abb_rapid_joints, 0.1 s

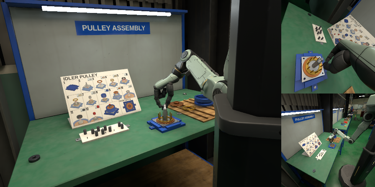R joints -27 13 101 38 -98 -61, 446 335 86, -1 5 -100, -16 99 5, 1, tips 19 42 148, 22 69 150, 8 54 76, -13 51 68. Torso joints 736. Base. Camera -360 150 352, 91 34 -23, 33 -94 -7
MoveAbsJ [-26.8,13.0,101.2,38.0,-98.0,-61.4], vmax, fine, tool0;
g_MoveTo 1.3;
Set_thumb [19.5,41.5,148.4];
Set_index [21.5,69.5,149.6];
Set_middle [8.5,54.4,75.6];
Set_ring [-13.5,51.3,67.6];
Set_torso [736.0];
Set_base [0.0,0.0,0.0];

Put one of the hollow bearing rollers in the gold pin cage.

MoveAbsJ [-26.8,12.8,100.9,37.9,-97.6,-61.7], vmax, fine, tool0;
g_MoveTo 0.0;
Set_thumb [20.6,50.4,146.1];
Set_index [22.5,61.0,147.7];
Set_middle [8.4,53.5,76.1];
Set_ring [-13.4,50.5,68.1];
